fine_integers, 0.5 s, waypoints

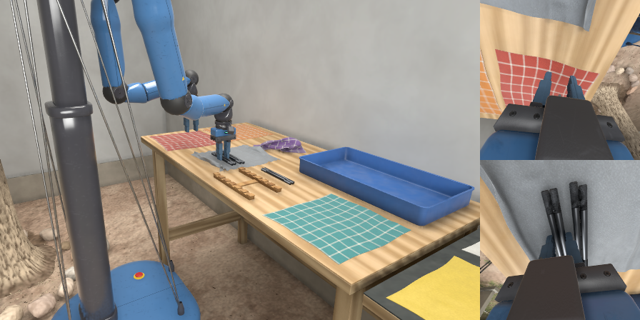R 436 3 16, -1 0 -100, 100 0 -1, 23. L 398 223 92, 0 1 -100, -100 0 0, 33. Base. Camera -265 -1200 478, 52 79 -32, 84 -54 1
43646,330,1622,-22200,-22142,86,2312,39804,22255,9179,-22167,22189,71,3303,0,0,0

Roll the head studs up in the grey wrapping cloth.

43641,332,1710,-22202,-22143,97,3812,39784,22252,9190,-22172,22192,77,3303,11,8,0
